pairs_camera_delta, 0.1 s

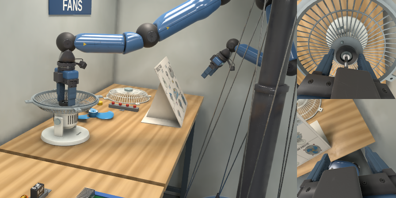R 345 -145 1903, -55 68 49, 51 -19 84, 94. L -320 5 1262, -8 96 27, -72 -24 65, 63. Base. Camera 1376, 8 -96 -27

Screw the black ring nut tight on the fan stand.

R: position x=+0 y=+0 z=+0 | L: position x=+0 y=+0 z=+0 rotation rx=+2.2 ry=-25.9 rz=-7.3 | base forward=+0 left=+0 turn_left=+0.0
